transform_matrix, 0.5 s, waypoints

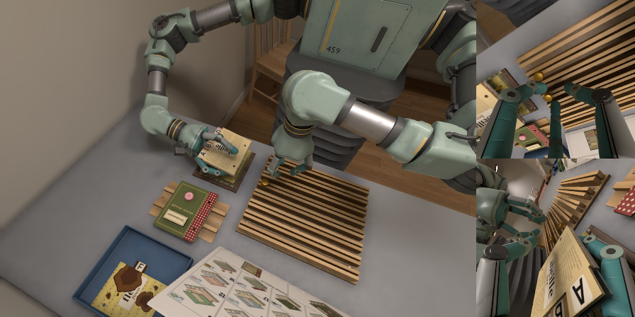R 441 -183 69, -9 97 -24, -3 -24 -97, 65, tips 0 -41 147, 35 20 147, -35 20 146. L 416 -35 90, 0 0 -100, -12 99 0, 32, tips 0 24 147, 21 -12 146, -20 -12 147. Base. Camera 770 4 588, -53 -26 -81, -47 88 2
right matrix: 0.996 -0.029 -0.088 0.441 0.078 -0.243 0.967 -0.183 -0.050 -0.970 -0.239 0.069; gripper: 0.065; thumb: 0.000 -0.041 0.147; index: 0.035 0.020 0.147; middle: -0.035 0.020 0.146
left matrix: -0.993 -0.116 0.001 0.416 -0.116 0.993 0.002 -0.035 -0.001 0.001 -1.000 0.090; gripper: 0.032; thumb: 0.000 0.024 0.147; index: 0.021 -0.012 0.146; middle: -0.020 -0.012 0.147
base: 0.000 0.000 0.000

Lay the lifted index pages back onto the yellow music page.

right matrix: 0.997 -0.024 -0.078 0.441 0.069 -0.250 0.966 -0.184 -0.043 -0.968 -0.247 0.065; gripper: 0.064; middle: -0.034 0.019 0.147
left matrix: -0.993 -0.115 0.002 0.416 -0.115 0.993 0.002 -0.035 -0.002 0.001 -1.000 0.090; thumb: 0.000 0.024 0.146; index: 0.022 -0.013 0.147; middle: -0.021 -0.012 0.147
